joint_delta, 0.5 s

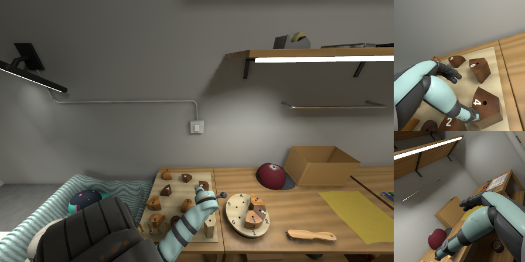R joints -33 25 9 127 120 -29 11, 319 -274 1075, 49 87 -2, 87 -49 6, 81, tips 13 -10 103, 18 89 104, 3 90 105. L joints -5 5 -2 118 2 -106 114, 372 348 922, 32 -1 -95, -20 -98 -6, 67, tips 13 1 104, 18 -79 105, 4 -79 105. Torso joints 380. Base. Head 46 28. Camera 62 66 1539, 60 64 -48, 72 -69 -1

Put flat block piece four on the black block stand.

R500499500500501499499500t500500500i500500500 L683384578270495191999501i500500500m500499501 B500500500 E500500
